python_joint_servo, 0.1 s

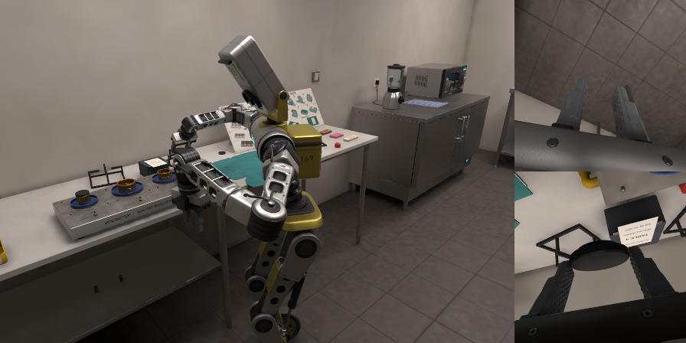R joints 79 76 -78 122 -135 103 -80, 426 -440 173, 34 -60 -72, 87 49 0, 64. L joints 56 73 -43 128 92 -107 102, 329 303 162, 0 0 -100, -77 63 0, 30. Torso joints 432. Base. Camera 242 1232 702, -11 -92 -37, -99 13 -3
right.servo_j([1.375, 1.328, -1.368, 2.130, -2.357, 1.791, -1.390])
right.gripper.move(0.064)
left.servo_j([0.985, 1.276, -0.742, 2.230, 1.602, -1.876, 1.777])
left.gripper.move(0.030)
torso.move(0.432)
base.move(0.000, 0.000, 0.000)

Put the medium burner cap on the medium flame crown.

right.servo_j([1.374, 1.328, -1.368, 2.126, -2.358, 1.783, -1.398])
right.gripper.move(0.054)
left.servo_j([0.988, 1.266, -0.745, 2.222, 1.597, -1.882, 1.776])
base.move(-0.024, -0.001, 0.058)
